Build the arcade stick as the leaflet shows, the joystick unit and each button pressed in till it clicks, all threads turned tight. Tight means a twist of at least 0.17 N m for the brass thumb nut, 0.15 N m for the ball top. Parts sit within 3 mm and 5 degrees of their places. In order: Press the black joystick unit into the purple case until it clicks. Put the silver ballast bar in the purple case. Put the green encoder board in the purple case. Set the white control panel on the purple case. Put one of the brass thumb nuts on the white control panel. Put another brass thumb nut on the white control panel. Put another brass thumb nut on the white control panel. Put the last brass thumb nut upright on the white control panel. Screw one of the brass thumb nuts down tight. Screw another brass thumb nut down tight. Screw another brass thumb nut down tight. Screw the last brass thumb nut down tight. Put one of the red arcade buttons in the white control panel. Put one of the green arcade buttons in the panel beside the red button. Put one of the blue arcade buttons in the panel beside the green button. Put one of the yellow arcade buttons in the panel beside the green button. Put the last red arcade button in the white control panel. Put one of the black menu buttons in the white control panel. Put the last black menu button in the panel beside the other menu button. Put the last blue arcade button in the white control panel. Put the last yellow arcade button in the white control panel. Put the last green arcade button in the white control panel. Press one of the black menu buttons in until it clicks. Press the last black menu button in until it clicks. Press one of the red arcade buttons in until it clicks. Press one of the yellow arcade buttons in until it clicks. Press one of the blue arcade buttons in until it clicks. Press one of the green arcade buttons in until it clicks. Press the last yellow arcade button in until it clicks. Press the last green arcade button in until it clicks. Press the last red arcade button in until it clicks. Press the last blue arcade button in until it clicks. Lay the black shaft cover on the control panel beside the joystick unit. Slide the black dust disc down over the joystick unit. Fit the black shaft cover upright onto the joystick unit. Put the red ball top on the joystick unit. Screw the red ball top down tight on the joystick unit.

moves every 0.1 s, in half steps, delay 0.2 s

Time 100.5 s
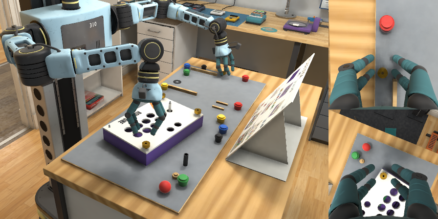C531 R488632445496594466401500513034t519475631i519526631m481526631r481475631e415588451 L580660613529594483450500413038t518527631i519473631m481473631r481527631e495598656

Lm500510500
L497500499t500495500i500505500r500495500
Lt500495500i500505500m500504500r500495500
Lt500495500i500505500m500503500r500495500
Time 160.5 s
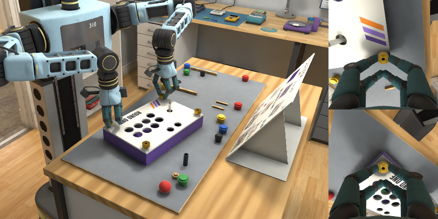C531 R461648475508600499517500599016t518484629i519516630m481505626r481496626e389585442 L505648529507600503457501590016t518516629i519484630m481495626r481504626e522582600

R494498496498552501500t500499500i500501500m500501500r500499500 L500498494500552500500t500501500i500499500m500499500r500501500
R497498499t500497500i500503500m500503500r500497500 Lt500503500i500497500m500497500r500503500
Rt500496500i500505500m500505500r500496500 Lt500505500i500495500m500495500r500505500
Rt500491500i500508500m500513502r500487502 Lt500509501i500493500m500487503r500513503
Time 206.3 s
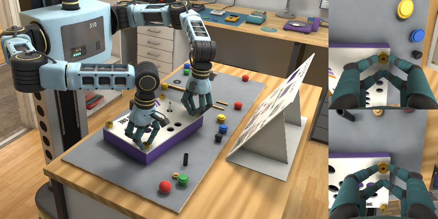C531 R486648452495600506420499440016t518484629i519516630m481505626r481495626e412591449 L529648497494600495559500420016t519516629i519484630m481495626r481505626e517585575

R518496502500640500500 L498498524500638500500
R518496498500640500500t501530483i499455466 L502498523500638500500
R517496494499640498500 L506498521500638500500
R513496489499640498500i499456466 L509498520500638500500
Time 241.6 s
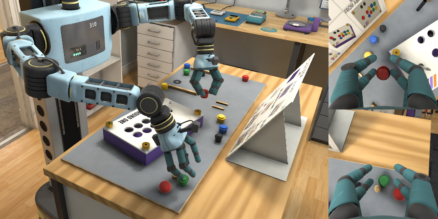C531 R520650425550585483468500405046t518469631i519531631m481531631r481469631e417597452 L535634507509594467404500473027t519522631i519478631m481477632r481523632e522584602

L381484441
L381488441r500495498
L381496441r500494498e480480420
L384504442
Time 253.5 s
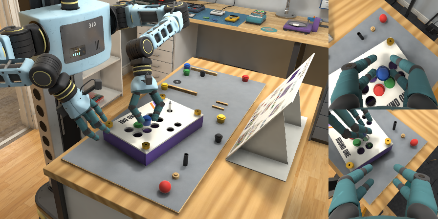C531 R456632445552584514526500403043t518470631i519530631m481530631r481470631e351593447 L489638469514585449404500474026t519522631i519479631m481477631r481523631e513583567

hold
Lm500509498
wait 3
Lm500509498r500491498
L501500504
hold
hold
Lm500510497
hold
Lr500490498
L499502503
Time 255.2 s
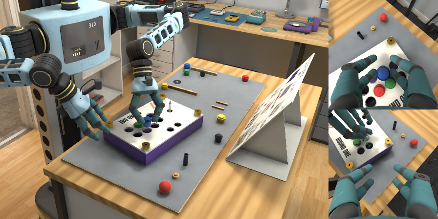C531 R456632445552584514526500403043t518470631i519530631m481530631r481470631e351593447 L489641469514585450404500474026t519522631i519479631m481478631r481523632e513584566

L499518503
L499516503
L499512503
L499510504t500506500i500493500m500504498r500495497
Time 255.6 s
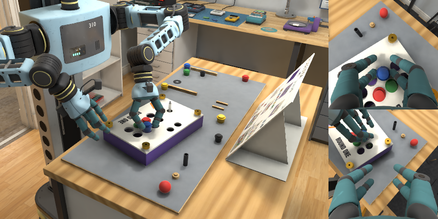C531 R456632445552584514526500403043t518470631i519530631m481530631r481470631e351593447 L489645469513586451404500474026t519522631i519479631m481478631r481523632e513586566

L499508504t500508500i500491500m500500498r500499497
Lm500499498r500500497
Lt500504500m500498499r500501499
Lm500498499r500502499
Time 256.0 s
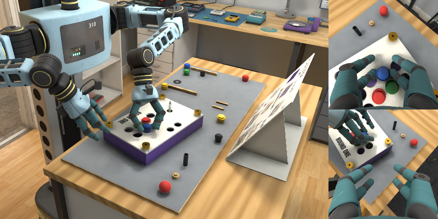C531 R456632445552584514526500403043t518470631i519530631m481530631r481470631e351593447 L489647469513586450404500474040t519528631i519472631m481476630r481523630e513587566

Lm500497500r500503500
Lm500496501r500505501
Lm500496501r500505502
hold
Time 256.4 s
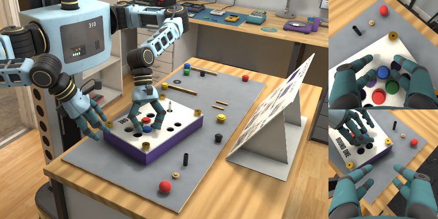C531 R456632445552584514526500403043t518470631i519530631m481530631r481470631e351593447 L489647469513586450404500474043t519530631i519470631m481474630r481526629e513587566

Lm500498501
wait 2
R508500523500498500500t500499500i500501500m500501500r500499500 L502478506
R516502545500496500500 L509458512500498500500
R527506575500494500500 L530446536501496502500
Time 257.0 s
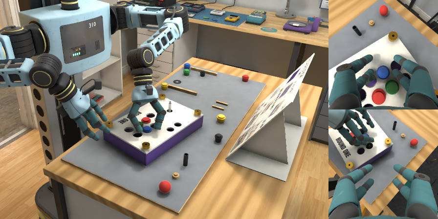C531 R456632445552584514526500403043t518470631i519530631m481530631r481470631e352593447 L489647469513586450404500474043t519530631i519470631m481470631r481530631e513587566

R535508598502492499500e538492486 L555448563503492503500e527470563
R543508614502488499500e551490482 L580458592504486505500
R546508622503486497500e563490481 L595468610504482505500t500501500i500499500m500499500r500501500
R545510626503484497500e570492481 L603480620506480506500
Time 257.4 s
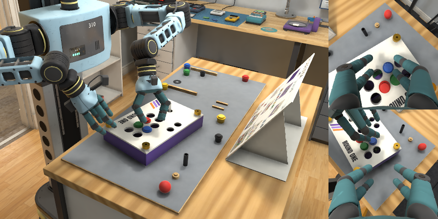C531 R461633458551584516530500405045t518469631i519531631m481530631r481470631e358592444 L496638476514586452404499471043t519530631i519470631m481470631r481530631e517582577

R545510626503482497500 L606488623508478506500
R545510626503482497500 L606494623509474507500t500501500r500501500
R545510626503480497500 L609496625509472507500
R545512626505480496500 L607500625509470507500
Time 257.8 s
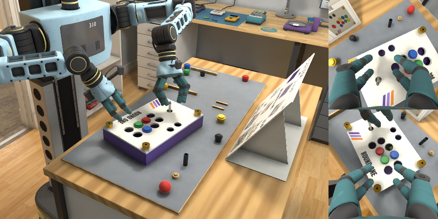C531 R469635481550583522539501408045t518469631i519531631m481531631r481470631e372591441 L514634497517588456409497459045t519530631i519470631m481470631r481530631e522582599

R547512625504480494500e608496506 L607502625508470505500e488510602
R547512624504480494500e614496516 L607506625508468505500
R545512624504480494500e615500525 L606506623508466505500
R545512624506480494500e611508532 L606510623508466505500
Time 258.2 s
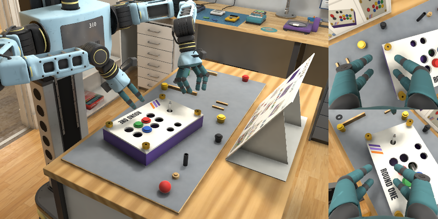C531 R478637503549582530550502413045t518469631i519531631m481531631r481470631e392590442 L534634519520591463418495443045t519531631i519470631m481469631r481531631e520585619

R545512624505480492500e608508540 L606510623508466504500
R544514622505480492500 L606512623507466502500
R544514622505480492500 L606514623507466502500
R546514622505482492500 L606516623506468500500
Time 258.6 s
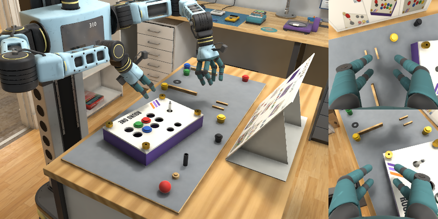C531 R486640526547580538561502420045t518469631i519531631m481531631r481470631e412591449 L554636541524593471432495427045t519531631i519470631m481469631r481531631e516588631

R546514622505484490500 L606518623506470500500
R544516622505486490500 L603518622506470500500
R544518622504486492500 L603520622506470498500
R543518619504488492500 L603524622506472498500e497504503
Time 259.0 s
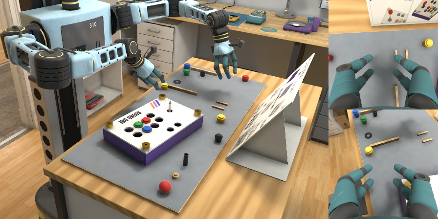C531 R495643548545577545569502428045t518469631i519531631m481531631r481469631e430594462 L573639563527594479447496415045t519531631i519470631m481469631r481531631e513591638

R539520609504490492500 L603526620505476496500e505500492
R532522588504492494500 L595528610503480497500e509498484
R523522564 L582530598503484497500
R512514534 L561532576503488497500
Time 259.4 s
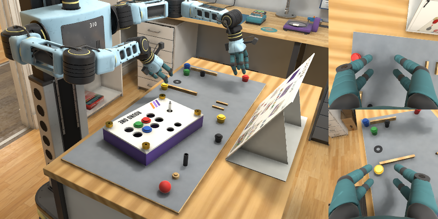C531 R503647569544574550574501433045t518469631i519531631m481531631r481469631e441598477 L592644585530594485461498408045t519531631i519470631m481469631r481531631e513591637

R505504513501500497500 L542530553503492497500
L523520528
hold
L499502504501498497500
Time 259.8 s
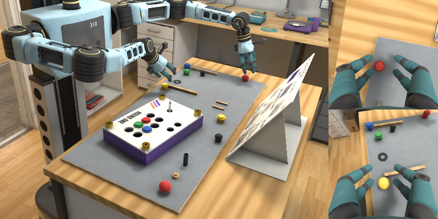C531 R505649576544574551575500434045t518469631i519531631m481531631r481469631e443600481 L603650598531594488467499406045t519531631i519470631m481469631r481531631e515592634

hold
L496498501
hold
hold
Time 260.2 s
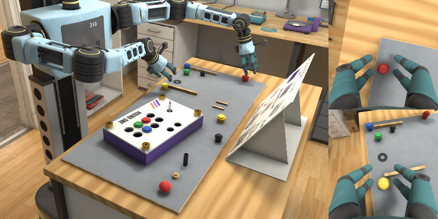C531 R506649576544573551575500434045t518469631i519531631m481531631r481469631e443600481 L604651599532594489468500405045t519531631i519470631m481469631r481531631e515593634

R495500498 L495496498
L494496496
R497500497
hold
hold
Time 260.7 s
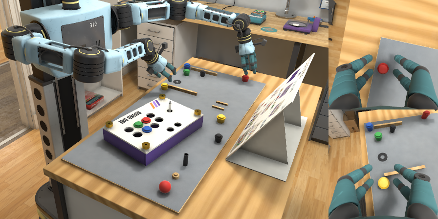C531 R505649575545573551575500434045t518469631i519531631m481531631r481469631e443600481 L604650598532594489468500405045t519531631i519470631m481469631r481531631e515592634

hold
R496524499
R497544497499500498500
R497546497
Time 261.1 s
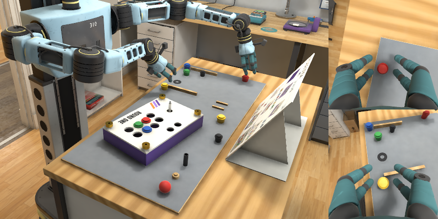C531 R506650575545573551575500434045t518469631i519531631m481531631r481469631e443600481 L604650598532594489468500405045t519531631i519470631m481469631r481531631e515592634

R497532499
hold
hold
hold
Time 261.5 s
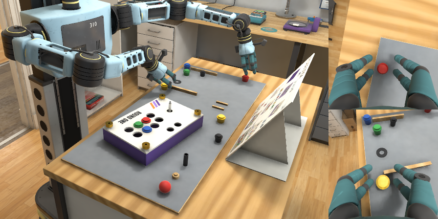C531 R506657575545573551575500434045t518469631i519531631m481531631r481469631e442604482 L604650598532594489468500405045t519531631i519470631m481469631r481531631e515592634

Rt500505500i500495500m500495500r500504500
R497500499
R497502499t500505500i500495500
Rt500505500i500495500m500495500r500504500
Rt500505500i500495500m500495500r500504500
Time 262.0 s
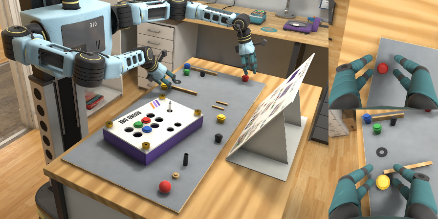C531 R506658575545573551575499434038t518473631i519527631m481527631r481472631e442604482 L604650598532594489468500405045t519531631i519470631m481469631r481531631e515592634

Rr500504500
Rt501500500i500499500m500499500r500501500
Rt500505498i500491497m500491497r500509498
Rt500512496i500482493m500481493r500518494
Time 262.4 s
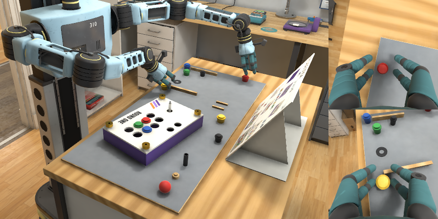C531 R506658575545573551575499434028t518478631i519522631m481523631r481475631e442604482 L604650598532594489468500405045t519531631i519470631m481469631r481531631e515592634

Rt500516494i500475490m500475490r500525491
Rt500511496i500483493m500477491r500523492
Rt500491503i500513505m500501501r500502501
hold
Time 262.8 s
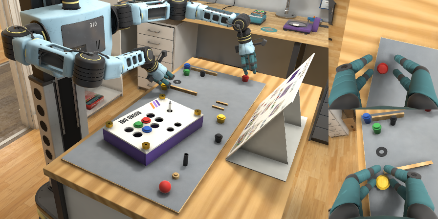C531 R506658575545573551575499434000t519491626i519503624m481521630r481477630e442604482 L604650598532594489468500405045t519531631i519470631m481469631r481531631e515592634

Rt500489504
Rr500503500
Rm500498500r500504500
R497488499
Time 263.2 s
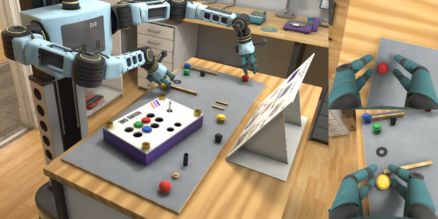C531 R505658575545573551575500434025t518479631i519520631m481524631r481476632e442604482 L604650598532594489468500405045t519531631i519470631m481469631r481531631e515592634

R496470495m500497500
R490450478m500496500r500504499
R482438449500502500500m500495499
R472438421500504500500
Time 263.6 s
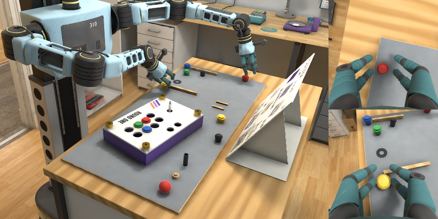C531 R505653574545573551575499434026t518479631i519521631m481524632r481477632e442602480 L604651598532594489468500405045t519531631i519470631m481469631r481531631e515592634

R466444400500504500500r500504498
R464454388500506500500m500494498
R462462382501506502500r500505498
R461470380499506503500
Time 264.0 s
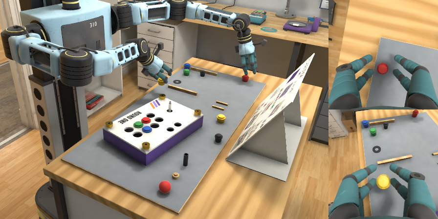C531 R500643557547573550573499432026t518479631i519521631m481523632r481477631e433596465 L604650598532594489468500405045t519531631i519470631m481469631r481531631e515592634

R461474380498508501500m500494498e409484424
R460480378498508501500e404482433
R460482376500508500500r500506498
R460486376501508502500
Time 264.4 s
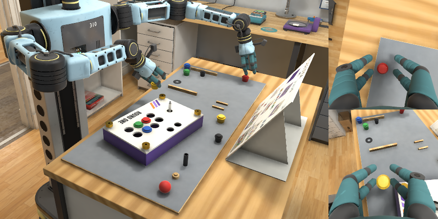C531 R494638536549573547570499429026t518479631i519521631m481523631r481477631e417593451 L604650598532594489468500405045t519531631i519470631m481469631r481531631e515593634

R462486376501508502500m500494498r500507498
R462490376499508503500
R461492374498508501500m500493499
R459496374498508501500r500507499
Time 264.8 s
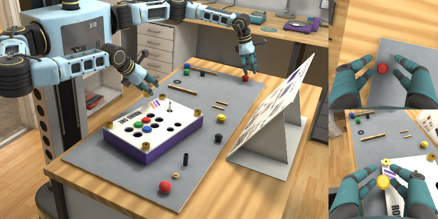C531 R487636513551573545566500425026t518479631i519521631m481523631r481477631e397593443 L604650598532594489468500405045t519531631i519470631m481469631r481531631e515593634

R459498374500506500500
R460500378500506500500m500492498r500508499
R462506382500506500500e424504502
R467510397
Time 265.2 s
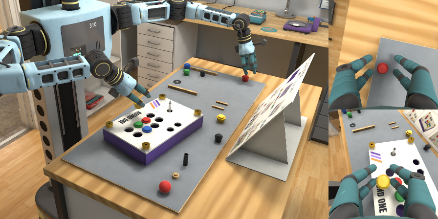C531 R480635491554573543563499422026t518479631i519521631m481523632r481477631e379596441 L604650598532594489468500405045t519531631i519470631m481469631r481531631e515593634

R473514418r500508498
R481514447501502502500m500491498
hold
Rm500491497r500509497
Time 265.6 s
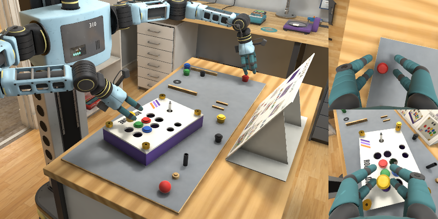C531 R476637475554573542562500421026t518479631i519521631m481523632r481477632e370596442 L604650598532594489468500405045t519531631i519470631m481469631r481531631e515593634

R497500499
hold
Rr500509497
Rm500490497
Rr500510497
R498500501
hold
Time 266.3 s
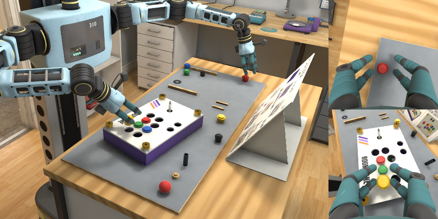C531 R475638474554573542561500421026t518479631i519521631m481523631r481478631e369596442 L604650598532594489468500405045t519531631i519470631m481469631r481531631e515593634

hold
Rm500489497
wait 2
R497514499501500497500r500511497 L498524501
R497528499501500496500 L497546503
R497532499 L497548503
R498524501501500497500m500488497 L498532501t500495500i500505500m500505500r500495500
R496518501 L497514499
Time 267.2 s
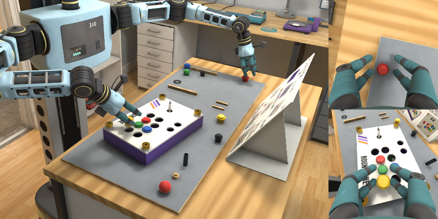C531 R475641474555572542561500421026t518479631i519521631m481523631r481478631e369598442 L604656598532594489468500405045t519531631i519470631m481469631r481531631e515594633

R496516501 L496506499t500495500m500505500r500495500
R497514499r500512497 Lt500495500i500505500m500505500r500495500
R497512499t500494500i500506500m500494497r500506498 Lt500495500i500505500m500505500r500495500
R498508501t500491500i500509500m500498498r500502498 Lt500496499i500505499m500506499r500495499
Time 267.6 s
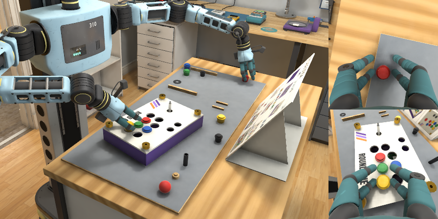C531 R475645474556571543561500421026t518479631i519521631m481522631r481478631e369599442 L604659598532594489468500405036t519526631i519474631m481474631r481526631e515595633

Ri500508500m500499498r500500498 Lt500486496i500520494m500521493r500479493
R498502501m500501499r500499499 Lt500478490i500533484m500534483r500466483
Rm500501499r500499499 Lm500534483r500466483
Rm500502500r500498500 Lt500510503i500488504m500500501r500499500
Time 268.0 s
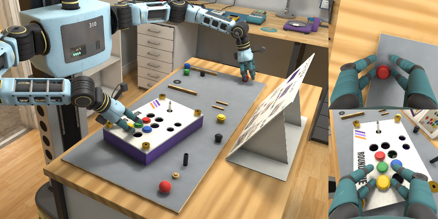C531 R476646474556571543561500421042t518471631i519529631m481523630r481476630e369599442 L604659598532594489468500405015t519516629i519485629m481478631r481523631e515595633

Rm500503500r500497500 Lm500500501r500500501
Rm500505501r500496501 Lt500513505i500481507r500499501
Rm500505501r500496501 Lt500505502i500490503
Lr500497500
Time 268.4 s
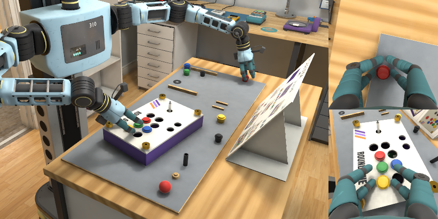C531 R476646474555571543561500421044t518470631i519530631m481525630r481474630e369600442 L604659598532594489468500405018t519519630i519485629m481477632r481524631e515595633

R496490499r500498501 L494488496m500503499
R496476499 L487474488r500496499
R488460491 L470462468
R477448477 L448458449m500504499
